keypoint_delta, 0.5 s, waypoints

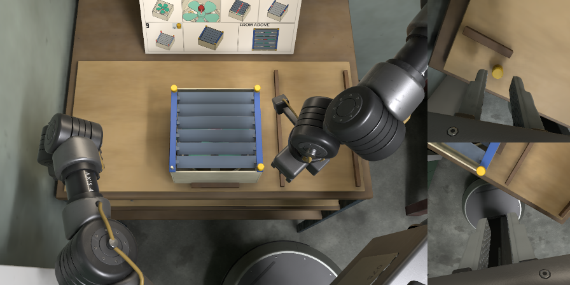R 167 789 215, 0 100 0, 73 0 69, 22. L -294 988 246, 0 100 0, 96 0 27, 28. Base. Camera 1045, 1 95 31, 100 -1 0

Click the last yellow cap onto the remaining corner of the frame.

R499500500501500500501500500 L499526500500501501500501501 B500500500
